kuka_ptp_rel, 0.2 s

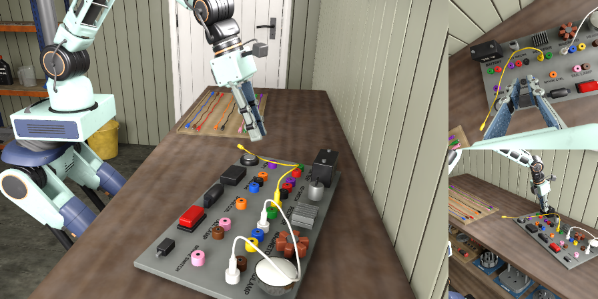R joints 10 34 -26 85 27 44 -25, 619 -281 163, 36 -11 -92, -34 -94 -2, 19. Torso joints 266. Base. Camera 614 -1035 446, -8 91 -40, 100 9 0

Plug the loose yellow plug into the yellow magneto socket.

PTP_REL {A1 -4.66, A2 3.73, A3 -3.97, A4 -7.15, A5 -2.88, A6 11.74, A7 12.57}
